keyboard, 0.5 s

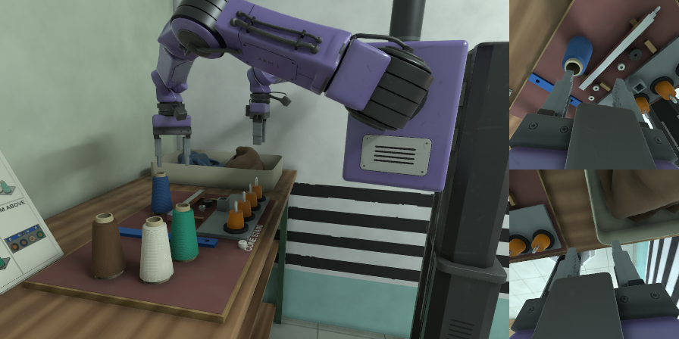R 20 155 1076, 0 100 0, 21 0 98, 50. L -212 185 839, 1 100 0, 95 -1 30, 60. Base. Camera 341, 1 23 97, 100 -3 0

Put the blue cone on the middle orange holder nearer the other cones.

L> a17 f1
